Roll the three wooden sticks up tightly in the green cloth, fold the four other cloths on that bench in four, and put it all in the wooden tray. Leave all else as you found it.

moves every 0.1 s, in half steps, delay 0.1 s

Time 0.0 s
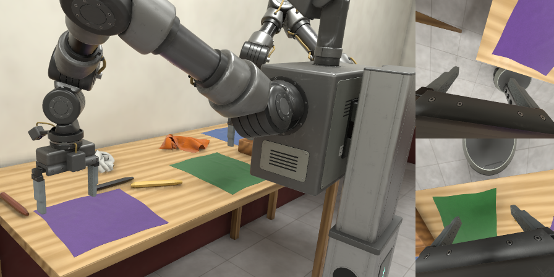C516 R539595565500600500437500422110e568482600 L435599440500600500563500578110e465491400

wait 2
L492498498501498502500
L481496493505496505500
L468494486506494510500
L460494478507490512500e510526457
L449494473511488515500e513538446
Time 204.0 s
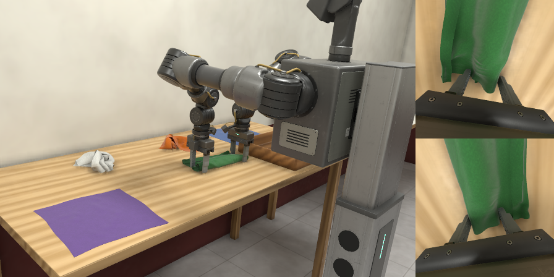C516 R547637643500600500432500573054e593534665 L505637604500600500568500427055e482535557

hold
L500498500
R500498500500500500492 L500498500500500500491
hold
L500500500
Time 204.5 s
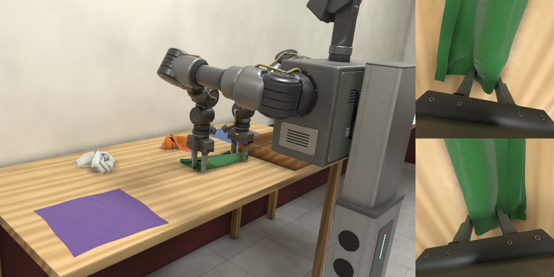C516 R547637642500600500432500573043e593534665 L505637604500600500568500427043e482535557

hold
hold
hold
R500500500500500500490 L500500500500500500490
R500500500500500500490
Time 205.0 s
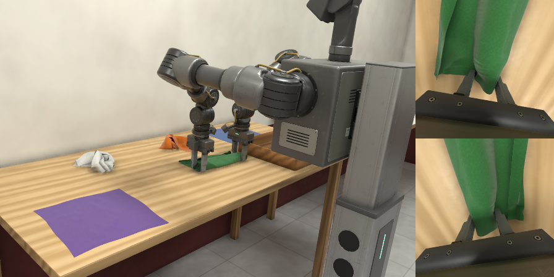C516 R547637642500600500432500573036e593534665 L505637604500600500568500427043e482535557

hold
hold
hold
hold
R500500500500500500492 L500500500500500500490
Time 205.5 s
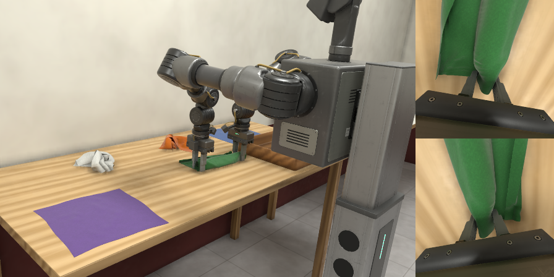C516 R547637642500600500432500573032e593534665 L505637604500600500568500427033e482535557

L500500500500500500490
L500500498500500500503
hold
R500500500500500500492 L500500500500500500490
hold
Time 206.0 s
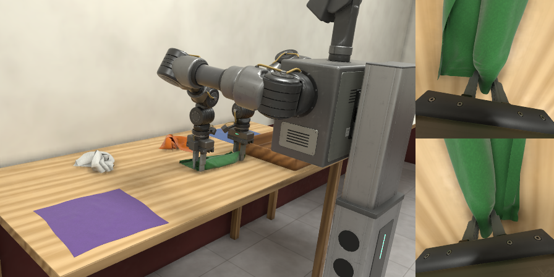C516 R547637642500600500432500573018e593534665 L505637604500600500568500427026e482535557

hold
hold
hold
hold
R500500498500500500492 L500500500500500500492
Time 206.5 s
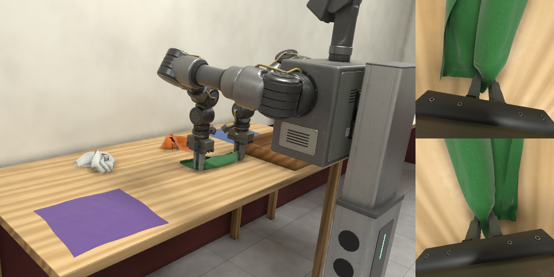C516 R547637642500600500432500573017e593534665 L505637604500600500568500427017e482535557

hold
hold
hold
R502500500500500500495 L500500498500500500495
R502500500500500500495
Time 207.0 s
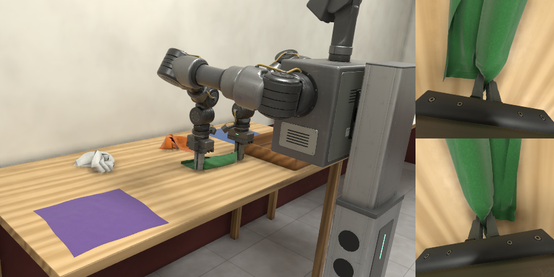C516 R547637642500600500432500573004e593534665 L505637604500600500568500427004e482535557

hold
L500500500
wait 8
R500498500
R500496500 L500498500
R500494500 L500494498
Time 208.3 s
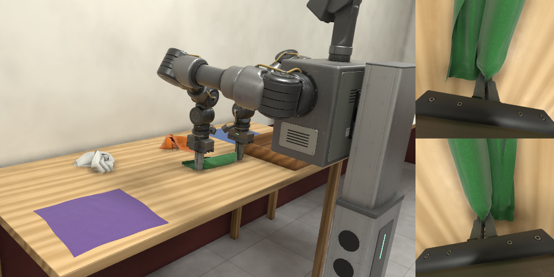C516 R548637642500600500432500573004e594534665 L505637604500600500568500427004e482535557

R500490498 L502490499
R500488498 L502488499
R502486499 L502486499
R502486499 L502484499
R500486498e500480498 L502484499
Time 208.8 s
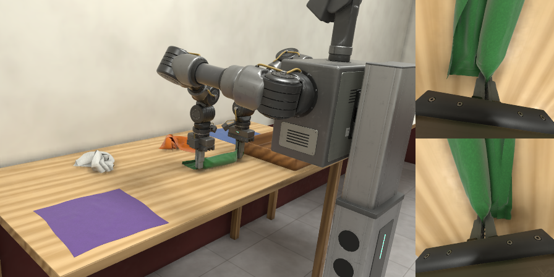C516 R548635642500600500432500573004e594532665 L505635604500600500568500427003e482533557

R500486498e497480495 L502486499
R501486496e499490498 L502488499
R501488496e502494500 L500488500
R502492499 L500490500
R502494500
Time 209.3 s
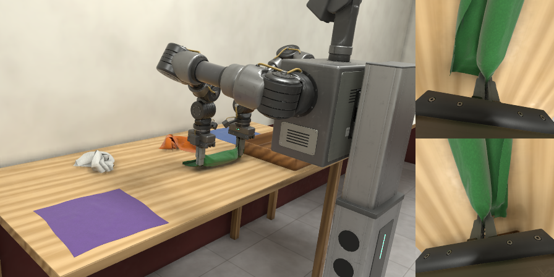C516 R548632641500600500432500573004e594529665 L506631603500600500568500427003e482530556

hold
L500498500
hold
hold
R500496498 L500496498
R502492499 L501492496
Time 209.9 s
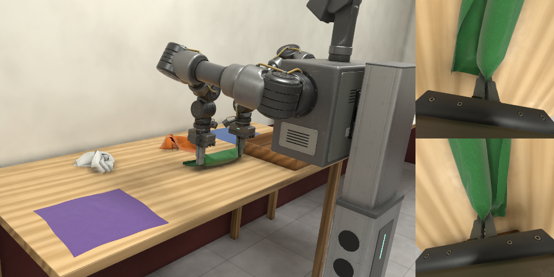C516 R548631642500600500432500573004e594529665 L506631603500600500568500427003e482530556

R503484495 L503484495
R506478493 L506478493e502480499
R508472492 L508474492e504474499
R508470492 L509470490
R509468490 L509468490
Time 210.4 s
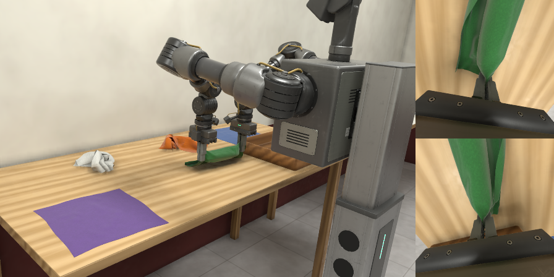C516 R549626640500600500432500573004e595526665 L507626602500600500568501427003e482526555

R511468488 L511468488
R514470487 L514470487
R514472485 L514472485
R517476481 L516474483
R517478481 L517478481
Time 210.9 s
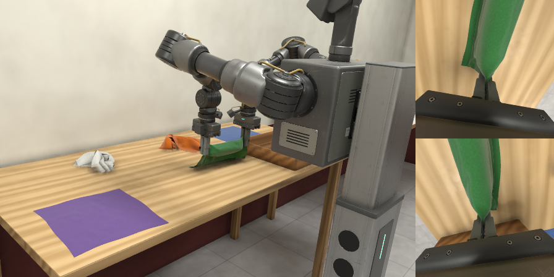C516 R552619637500600500432499573004e598520665 L510619599500600501568501427003e481521553

R516480483 L517480481
R516482483 L514482483
R514484485 L512484486
R509486488 L511488488
R506490493 L508492492
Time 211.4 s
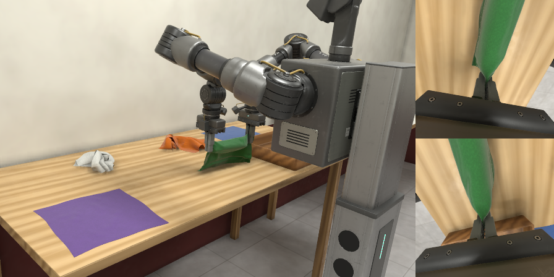C516 R556614633500600500432499573004e600516665 L514614595500600501568500427003e481517551

R503496495 L505494495
R502498499
hold
hold
hold
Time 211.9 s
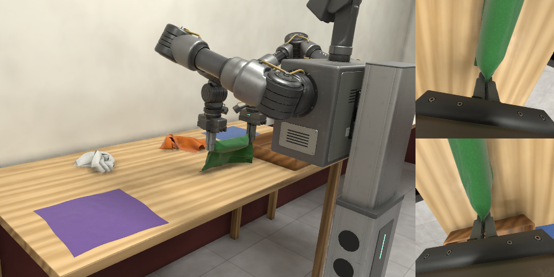C516 R557614632500600500432500573004e600516665 L514613594500600500568500427003e481516551

hold
hold
hold
hold
hold
